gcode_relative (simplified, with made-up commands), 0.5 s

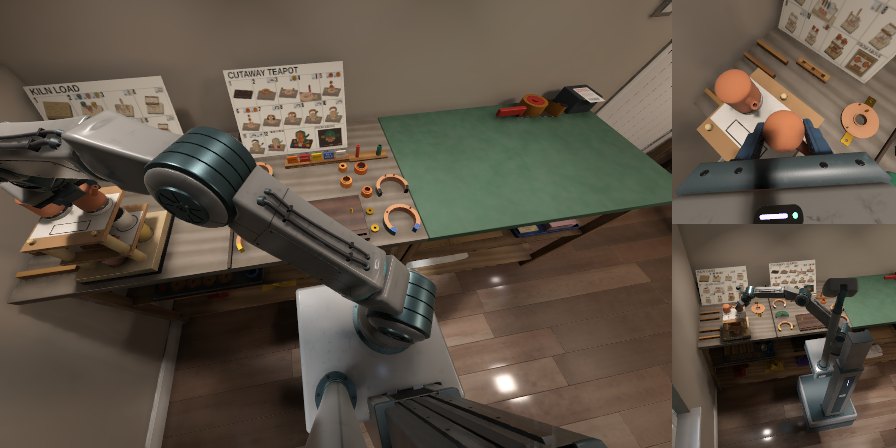R 422 677 1079, 40 40 -83, 71 -71 0, 53. Base. Camera -9 139 1493, 51 -9 -86, -17 -99 0

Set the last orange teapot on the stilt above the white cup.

G91 G1 X0.2 Y0.0 Z-0.9 A-0.5 B0.1 C0.0 S68.3
